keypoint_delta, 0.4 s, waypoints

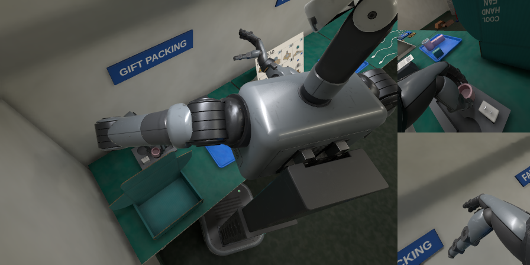R 189 596 781, -96 7 28, 22 -42 88, 96, tips 17 -13 122, 29 106 123, 6 107 125, -18 107 121. L -199 993 459, -10 96 -26, -99 -13 -8, 37, tips 17 -19 124, 26 -72 125, 6 -73 125, -14 -43 56. Base. Camera 1838, 2 87 50, 100 -2 0

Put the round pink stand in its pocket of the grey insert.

R500500500 L503505495513503510484500509t501486498i499507499m500507498r500500500 B500500500
